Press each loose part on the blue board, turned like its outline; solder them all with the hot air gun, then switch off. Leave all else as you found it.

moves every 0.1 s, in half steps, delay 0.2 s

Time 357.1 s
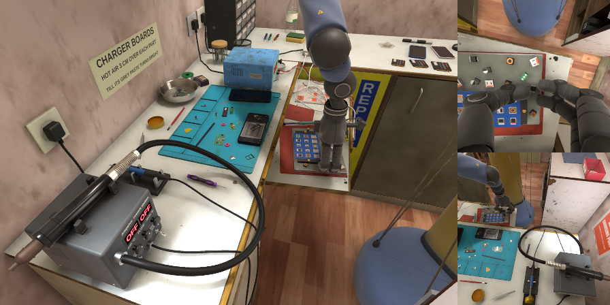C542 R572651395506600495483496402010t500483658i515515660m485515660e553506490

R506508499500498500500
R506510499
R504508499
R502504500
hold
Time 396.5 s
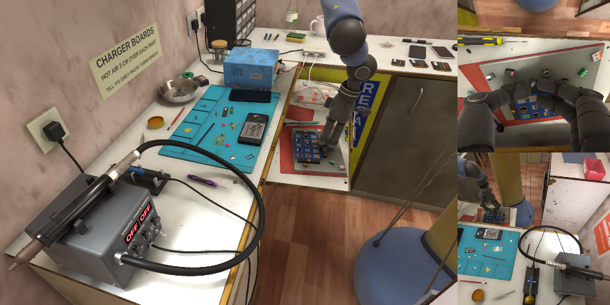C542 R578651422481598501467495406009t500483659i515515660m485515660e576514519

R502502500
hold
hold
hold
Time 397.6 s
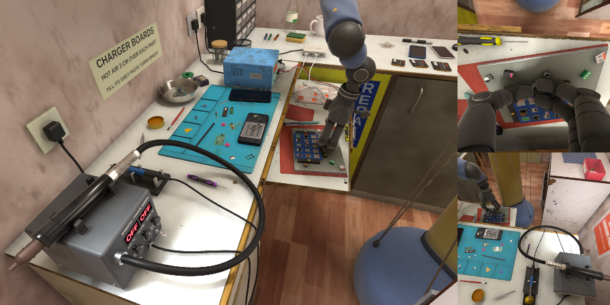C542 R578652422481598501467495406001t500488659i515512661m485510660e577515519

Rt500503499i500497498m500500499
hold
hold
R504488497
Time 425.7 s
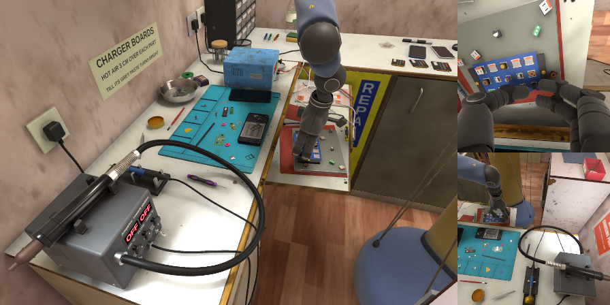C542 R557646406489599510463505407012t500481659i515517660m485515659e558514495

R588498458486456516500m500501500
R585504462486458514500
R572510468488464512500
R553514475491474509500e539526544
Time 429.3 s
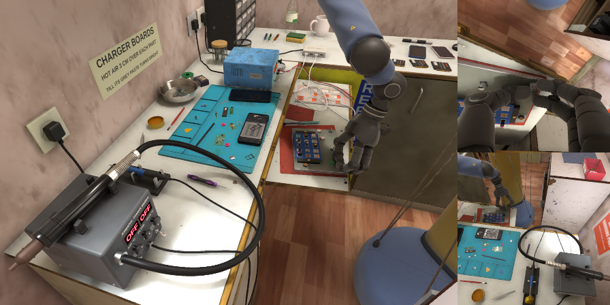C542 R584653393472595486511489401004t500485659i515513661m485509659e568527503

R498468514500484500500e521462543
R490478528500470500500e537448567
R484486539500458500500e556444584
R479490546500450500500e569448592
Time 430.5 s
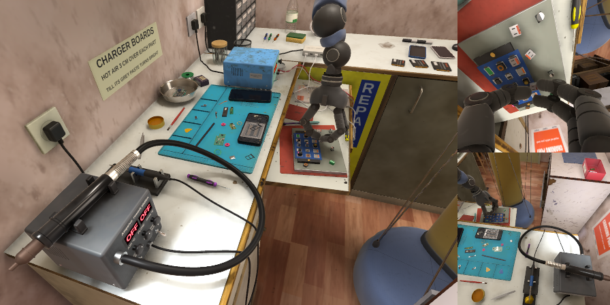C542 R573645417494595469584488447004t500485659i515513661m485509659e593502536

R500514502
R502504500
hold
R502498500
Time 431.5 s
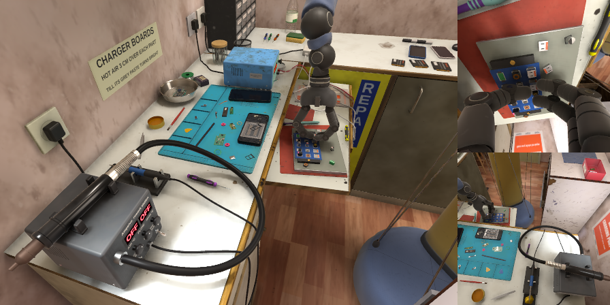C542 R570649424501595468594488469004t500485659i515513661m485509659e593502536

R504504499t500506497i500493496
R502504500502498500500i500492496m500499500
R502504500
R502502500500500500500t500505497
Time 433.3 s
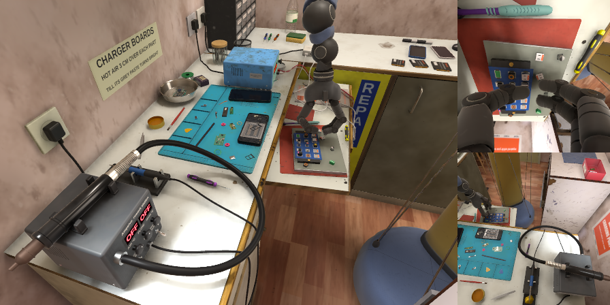C542 R576645429508596474600491497012t500482659i515517660m485515660e594499537

R545506527507444505500
R536510523505456505500e498500498
R522514513503476504500e495502495
R509518503502492502500
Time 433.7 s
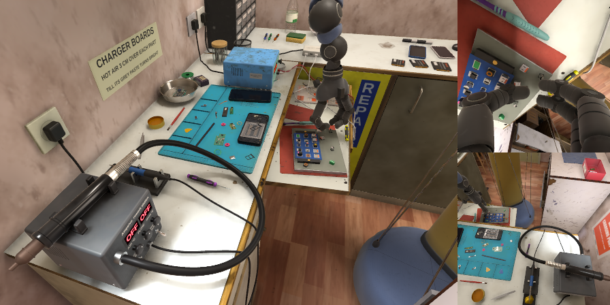C542 R587646436513598484591494542012t500482659i515517660m485516660e594499537

R504512497
R502502498500500500500
hold
R502498500
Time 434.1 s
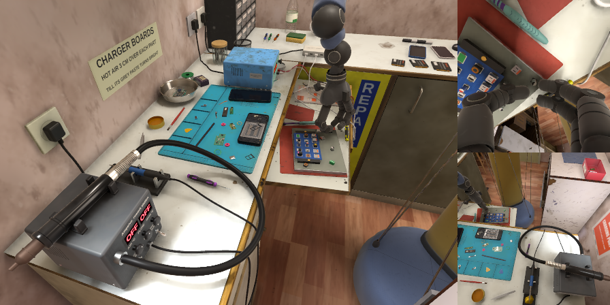C542 R590650438514598487585495552012t500482659i515517660m485516660e592500536

hold
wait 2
R502502500
R502506502
R502508502
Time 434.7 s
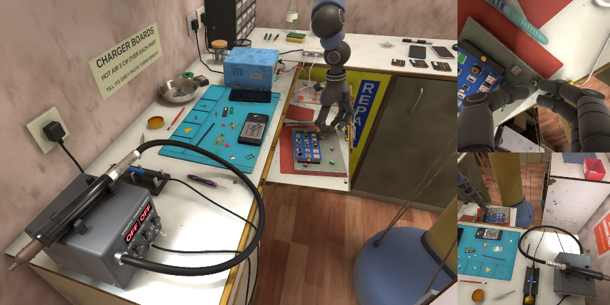C542 R590650438514598487585495552012t500482659i515517660m485516660e593500536

R502506500
R502502500
hold
R502498500
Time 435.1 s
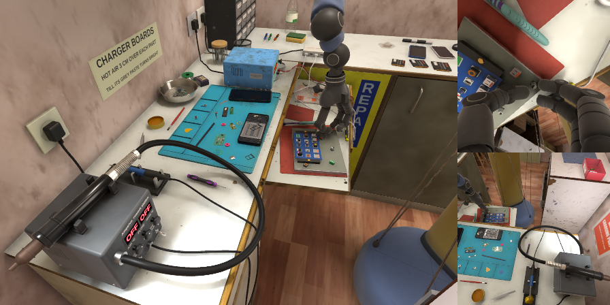C542 R590652438514598487585495552012t500482659i515517660m485516660e592501535

hold
Rt500505500i500495500m500496501
Rt500506500
Ri500495500m500495500
Rt500504500i500495500m500494500
Rt500504500i500495500m500494500
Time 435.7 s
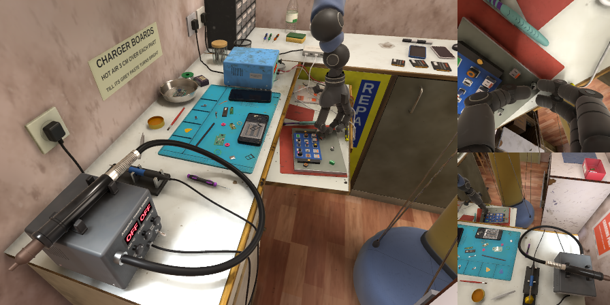C542 R590652439514598487585495552006t500485659i515514660m485513661e592501535

Rt500500499i500499499m500500499
Rt500500498i500498498m500501499
hold
Rt500503499i500497499m500498500
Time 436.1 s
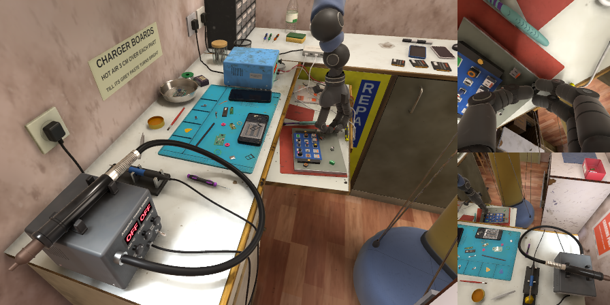C542 R589652439514598487585495552000t500488660i515512662m485508660e592501536

hold
hold
Ri500499500
hold
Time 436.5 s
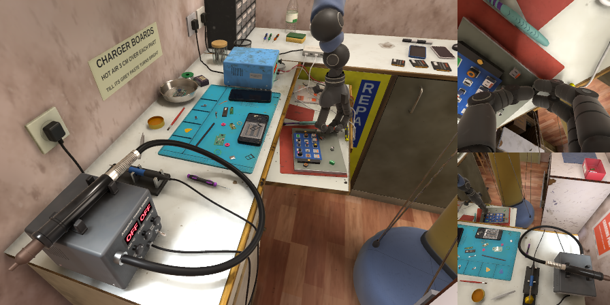C542 R589652439514598487585495552000t500490658i515509659m485508660e592501535

Rt500498500i500502500m500503500
Rt500494501i500506501m500507501
Rt500491501i500509501m500510501
hold
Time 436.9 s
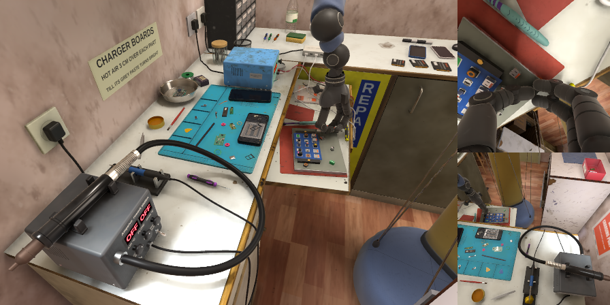C542 R590652439514598487585495552000t500490658i515508659m485508660e592501535

hold
Ri500502500
hold
R502496498
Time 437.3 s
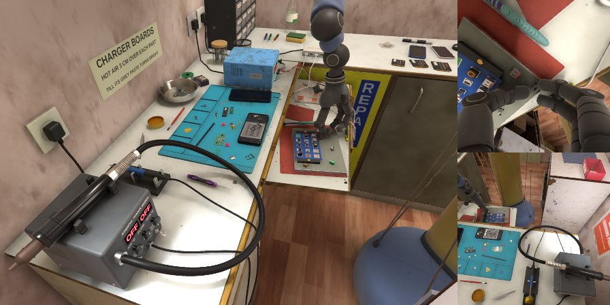C542 R590652439514598487585495552013t500481659i515517660m485517661e592501535

hold
R502494498
R502488500
R502484500
hold
R504494497
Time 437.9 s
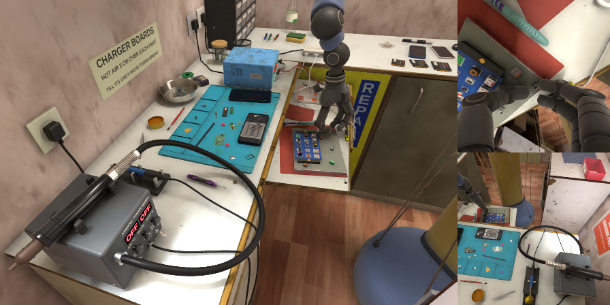C542 R589651438514598487585495552014t500481659i515517660m485517661e593501536

R504496497500498500500
hold
hold
R502486500t500502499i500499499m500498499
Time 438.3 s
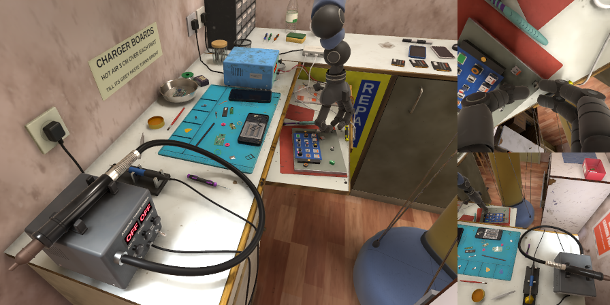C542 R590650438514598487585495553014t500481659i515517660m485517661e593500536

R504478499500504500500t500504498i500497498m500497498
R507482495500518500500t500502499i500499499m500498499
R511494494500528500500t500503499i500497499m500498499
R510508496500520500500t500504499i500496499m500496499
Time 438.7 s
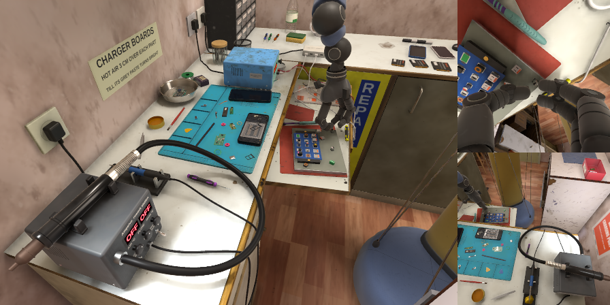C542 R590647438513598486586495550010t500484657i515516659m485516659e594499537

R506516497t500505498m500496498
R502512498t500498501i500501501m500501501
Rt500496502
hold
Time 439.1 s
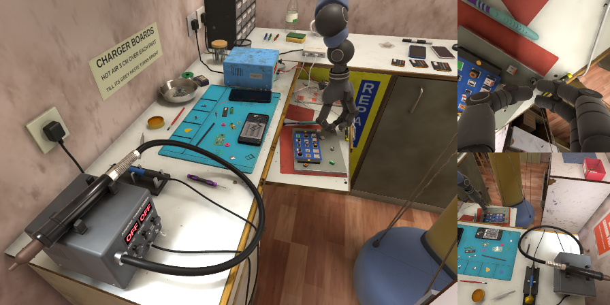C542 R591650438512598485592495540002t500488656i515512658m485512658e595500538

hold
hold
R502498500
hold
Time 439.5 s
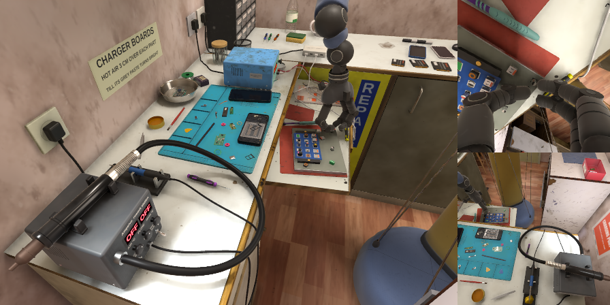C542 R591650438512598485592495540009t500483658i515515659m485515660e595501538

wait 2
R502502500500502500500
R500506500
R502508500
R502508500
hold
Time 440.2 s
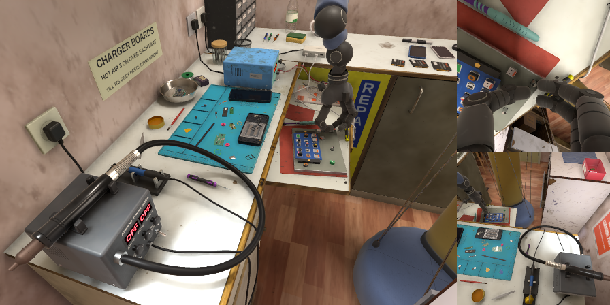C542 R591651438512598485592495539009t500483658i515515659m485515660e595501538

hold
hold
hold
R504498497
hold
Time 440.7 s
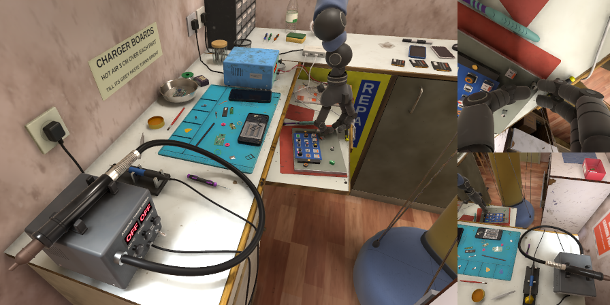C542 R591652438512598485592495539009t500483658i515515659m485515660e595502537

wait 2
Rt500506500i500496500m500495500
hold
Ri500496500m500495500
Rt500499500i500500501m500495500
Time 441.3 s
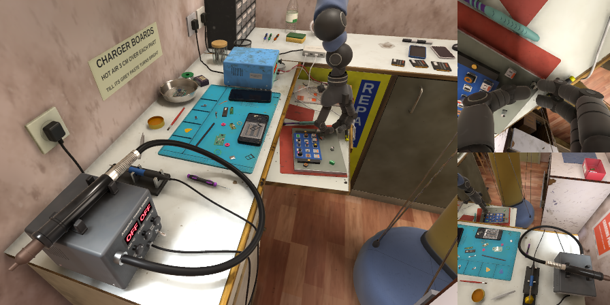C542 R591652438512598485592495539007t500484658i515514660m485514660e595502537

Rt500500499i500499499m500500499
Rt500501499i500498499
Rt500502499m500501499
Ri500498499
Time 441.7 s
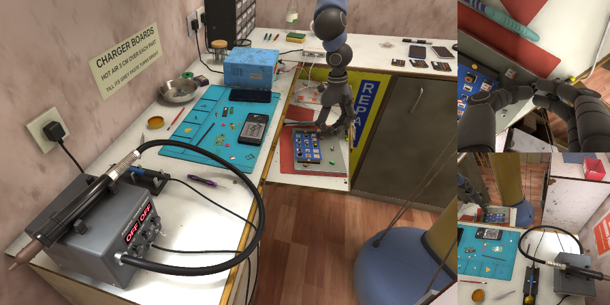C542 R591652438512598485592495539001t500487658i515513660m485508660e595502537

hold
R502490498
R502478498
R500470498502496500500e505486507
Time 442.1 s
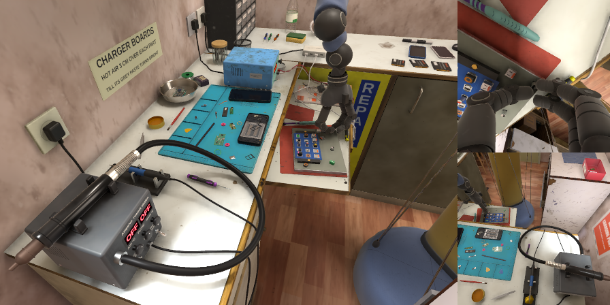C542 R591652438512598485592495539001t500487658i515513660m485510659e595502537

R495468497502488500500e496484501
R484472490500472500500e482488489
R471482484500454500500
R462488480502438500500
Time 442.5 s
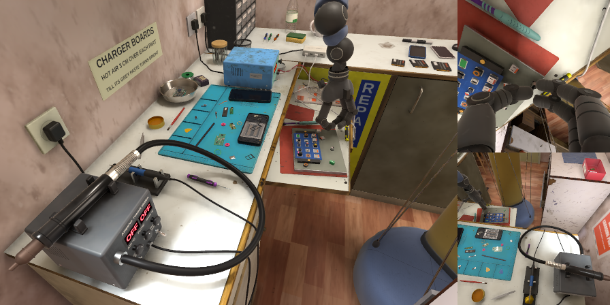C542 R590647437512598485590495543001t500487658i515513660m485510659e595499538

R456492477502430500500
R455494475502426500500
R455496475502426500500e429498434
R458498476502426500500e430496430
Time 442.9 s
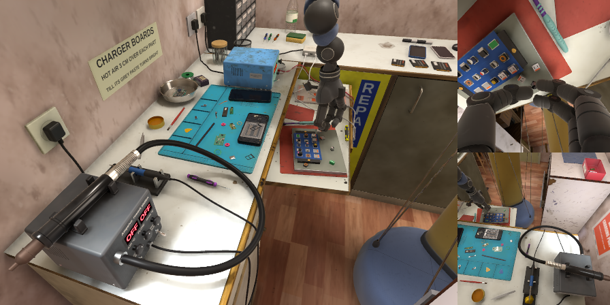C542 R582644434517598492564495577001t500487658i515513660m485510659e584499529

R458500476502426502500e436498431
R460504478502432502500e445502436
R464504479502440502500e452498441
R475508486502456502500e467502457
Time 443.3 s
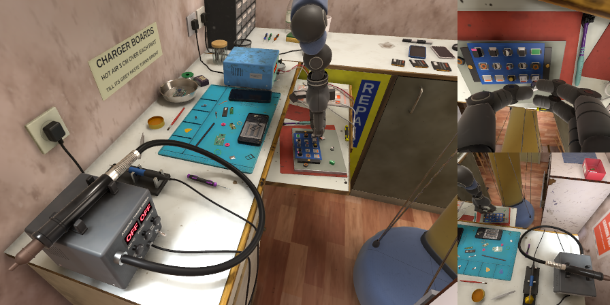C542 R572645429519598503512494599001t500487658i515513660m485510659e569499515

R489516492502476500500
R498516498500490500500
R500506498
R502500500500500502500
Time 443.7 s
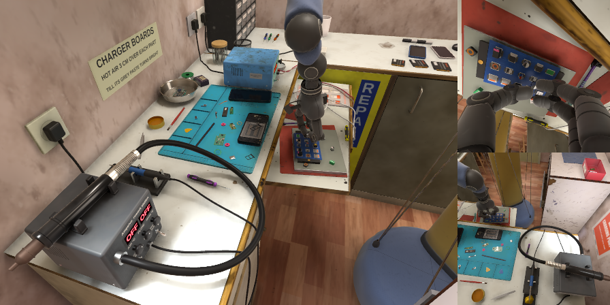C542 R566648426517598510479493598001t500487658i515513660m485510659e561499505

R502498498
hold
hold
hold
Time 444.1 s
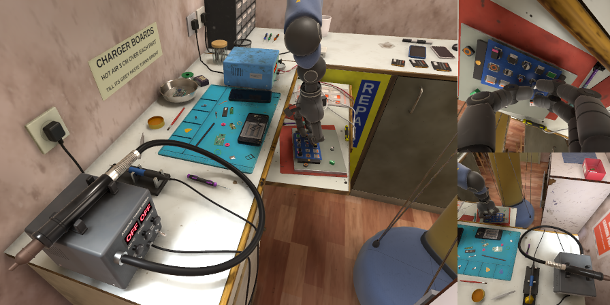C542 R566649426516598510477493597001t500487658i515513660m485510659e561500504

hold
R502498500500498500500t500502499i500497499m500499500
R502500500500494500500
R504500497500492500500
R504500497500494500500
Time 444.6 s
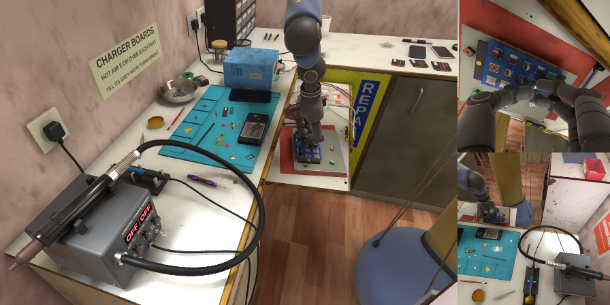C542 R566649426516598511477493597001t500488658i515513660m485510659e561500504

R502502500500496500500
R502502500
R502502500
R502504500
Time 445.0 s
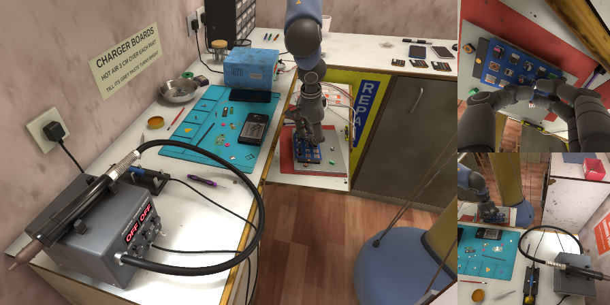C542 R566650426516598511472494596001t500488658i515513661m485509659e560500503

hold
hold
hold
R502498498t500501499i500498499
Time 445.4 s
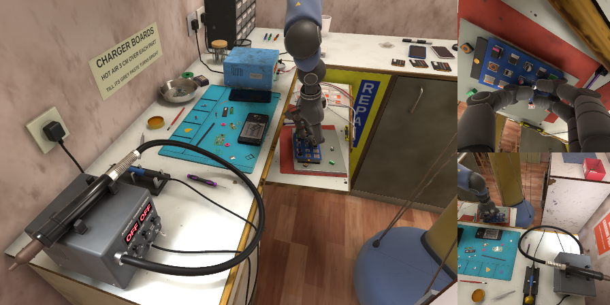C542 R566651426515598511472494596001t500488658i515513660m485509659e560501503

Rt500500501i500499500
R502496498t500498500i500502500m500502500
R502492500t500497500i500503500m500503500
R504482497500502502500t500495500i500505500m500506500
R505476495500510502500t500495500m500507501
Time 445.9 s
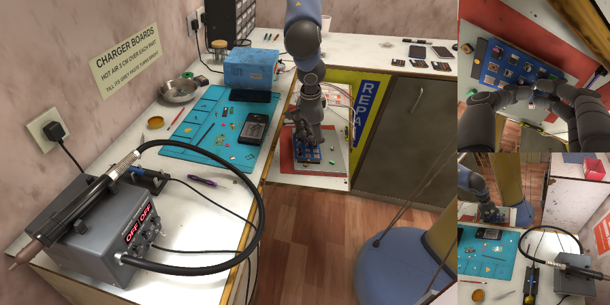C542 R566650426516598511472494596002t500487659i515513661m485510659e560501503

R507480491500528502500
R508488485501546504500
R511492480499560504500e515502520
R512494476499568506500
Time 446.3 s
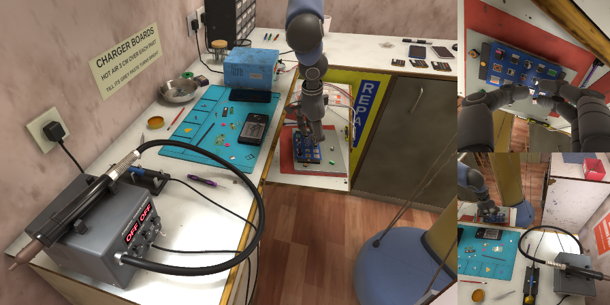C542 R566647425515598509487493599013t500481658i515517661m485516660e561500505

R512494474499570506500
R512494476501570506500
R512494476501570506500
R512496474503572508500e508510509
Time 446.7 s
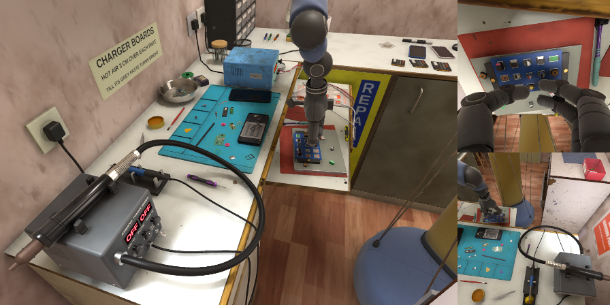C542 R569646419514599501537494593014t500481658i515518661m485517660e564501509

R514496475503572506500e504510499
R512496474503572506500
R512496474505572505500
R514498475505570503500
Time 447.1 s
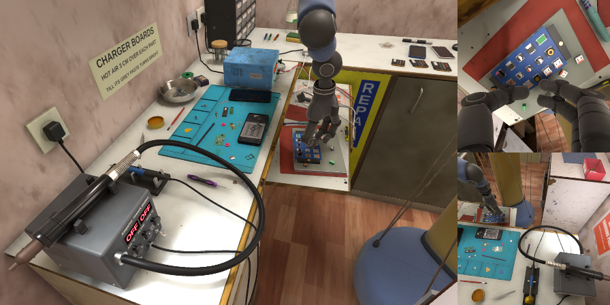C542 R571645414509600497580494559014t500481658i515518661m485517660e565504509

R512498474505570503500e492514485
R512498476506572501500e487510482
R512500476506572501500e486514478
R512500474506570501500e486516478
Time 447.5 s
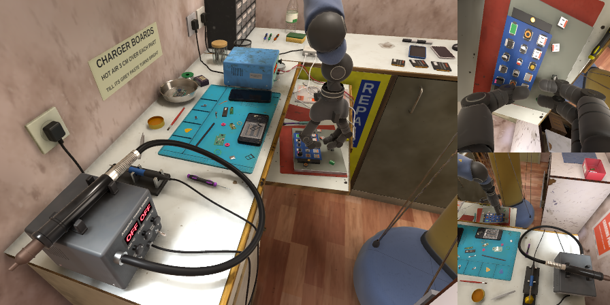C542 R573646408505600497599495509014t500481658i515518661m485517660e564507507

R512500474506570499500e488520474
R510500474506572497500e488516478
R512502474506572497500e488516478
R512502476506568497500e491516481
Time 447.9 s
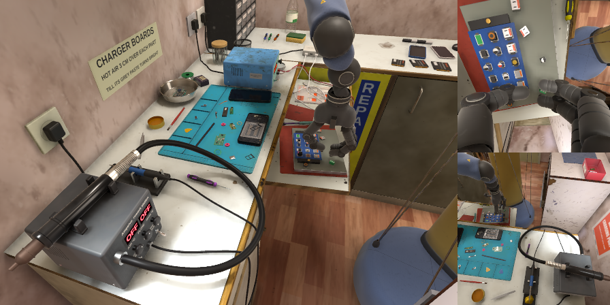C542 R575646403505600500590496456014t500481658i515518661m485517660e560511501

R509504478504560497500e496514486
R505506483504548499500
R505512491502528500500
R505518495
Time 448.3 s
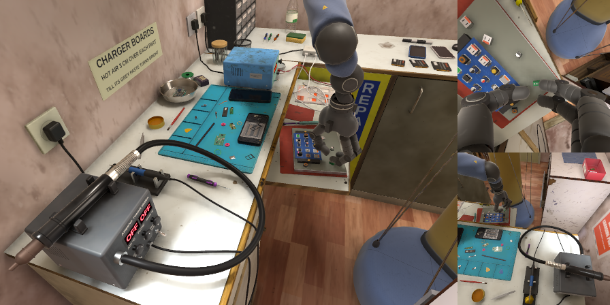C542 R577647398507600500558496419014t500481658i515518661m485517660e558514495

R504514499500502500500
hold
R502498498
hold
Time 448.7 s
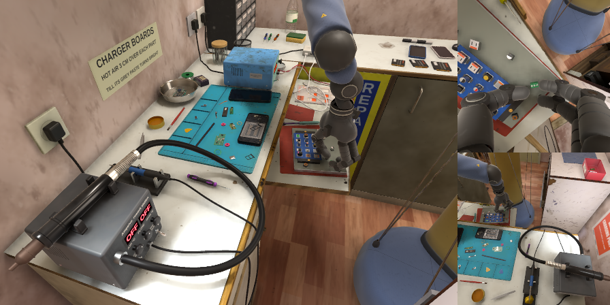C542 R577651398507600501551497414014t500481658i515518661m485517660e557517494

hold
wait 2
R502502500
R502506498
R502506498500498500500
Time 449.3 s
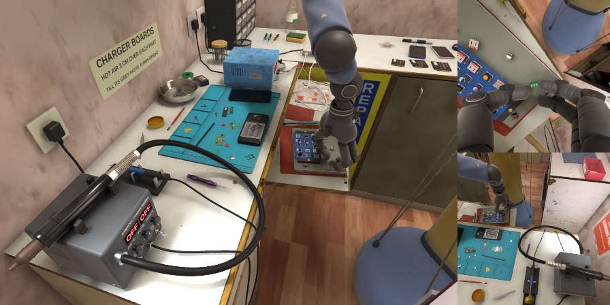C542 R577651398507600500551497414014t500481658i515518661m485517660e557517494

R502504498
R504502499
hold
hold
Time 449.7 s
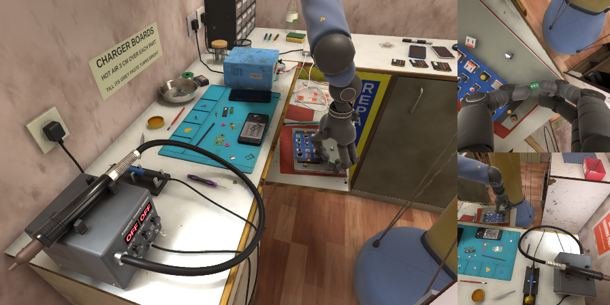C542 R577653397507600500552496415014t500481658i515518661m485517660e557518493

hold
Rt500506500i500494499m500495500
hold
Rt500506500
Rt500499500i500499500m500495501
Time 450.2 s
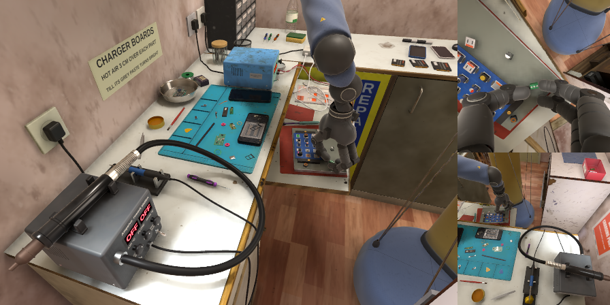C542 R577653397507600500552496415009t500484659i515515660m485515660e558518493

Rm500495500
Ri500499499m500495500
Rt500502499i500498499m500500499
Rt500505498i500496498m500500499
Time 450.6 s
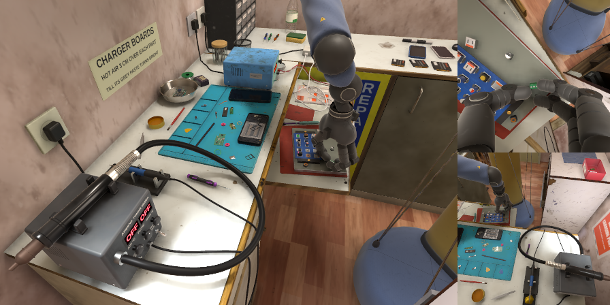C542 R577653397507600500552496415005t500484659i515514661m485509660e558518493

hold
Rt500504498
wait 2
R502486498
R502472500500502500500
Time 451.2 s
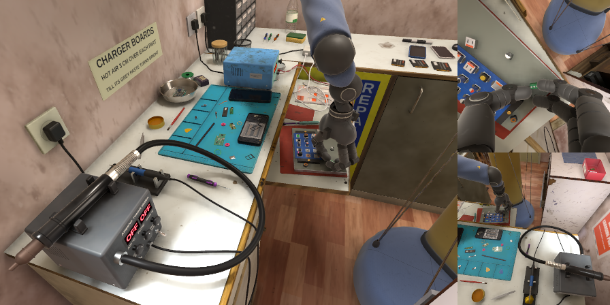C542 R577653397507600500552496415004t500485659i515515661m485508659e558518493

R499466506500506500500
R492466515500512500500
R480474538500528500500
R467484560500546500500e544472574
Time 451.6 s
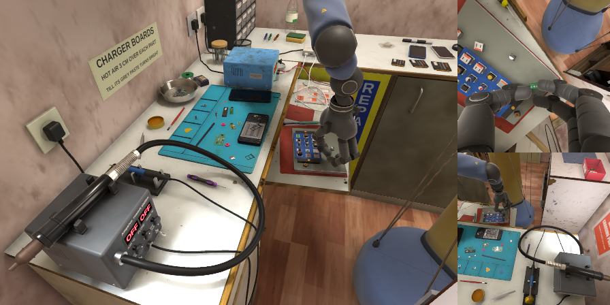C542 R577647399507600500549496413004t500485659i515515661m485508659e558516495

R458492578500558500500e556470584
R453494585500564500500e565474587
R453498588500564500500e568476584
R453502585500562502500e564480573
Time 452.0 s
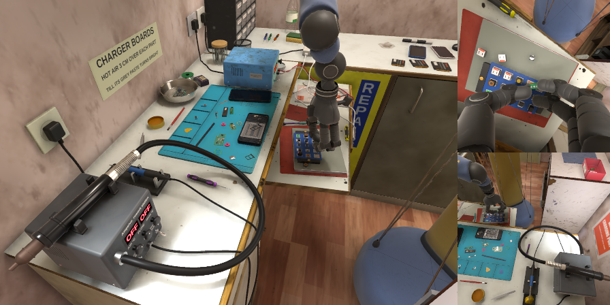C542 R570645410507600498521496402004t500485659i515515661m485508659e566510509

R459504573500556502500e554482556
R467508560500546502500
R481514535500528500500
R494518511
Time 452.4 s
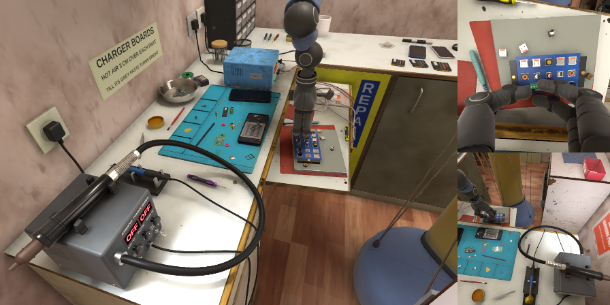C542 R558646430505600495471496405004t500485659i515515661m485508659e579506524

R500512502500502502500
hold
R504498497
hold
